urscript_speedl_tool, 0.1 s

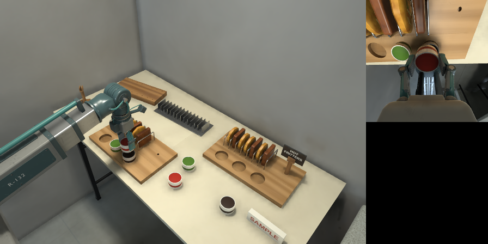R -221 760 763, 1 100 0, 72 -1 -69, 51. Base. Camera 1636, 0 65 76, 100 0 0

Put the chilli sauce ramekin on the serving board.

speedl(in_tool([-0.009, -0.245, -0.008, 0.00, 0.00, 0.00]), a=5)
rq_move(133)
set_base([0.000, 0.000, 0.00])
